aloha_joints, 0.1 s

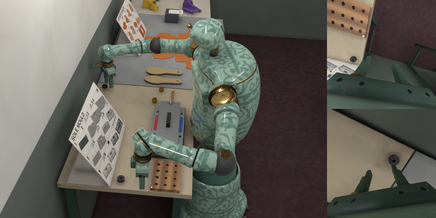R joints 72 49 -61 67 106 -110 24, 572 -419 56, -1 0 -100, 42 -91 0, 56. L joints 77 78 -62 105 128 -120 -121, 440 445 173, 1 1 -100, 13 99 1, 59. Torso joints 286. Base. Camera 515 1401 1262, -12 -78 -61, -99 12 4
[1.351, 1.362, -1.076, 1.835, 2.231, -2.095, -2.108, 0.53, 1.257, 0.848, -1.057, 1.163, 1.852, -1.922, 0.422, 0.51, 0.286, 0.000, 0.000, 0.000]

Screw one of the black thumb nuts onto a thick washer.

[1.351, 1.362, -1.076, 1.835, 2.231, -2.096, -2.108, 0.53, 1.288, 0.811, -1.058, 1.039, 1.838, -1.910, 0.516, 0.51, 0.286, 0.000, 0.000, 0.000]
